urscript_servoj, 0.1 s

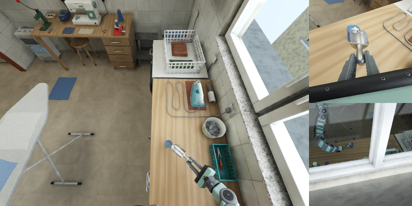R joints 49 4 15 21 82 -39 46, 414 -147 127, 34 73 -60, 90 -7 42, 22. Torso joints 525. Base. Camera 274 34 974, 39 24 -89, 53 -85 0
servoj([0.8625, 0.0639, 0.2678, 0.3698, 1.4366, -0.6729, 0.8096])
rq_move(204)
set_torso([0.525])
set_base([0.000, 0.000, 0.0000])

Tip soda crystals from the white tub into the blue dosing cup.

servoj([0.8279, 0.0323, 0.3115, 0.4005, 1.5349, -0.6304, 0.7672])
rq_move(253)
set_base([0.000, 0.000, -0.0001])
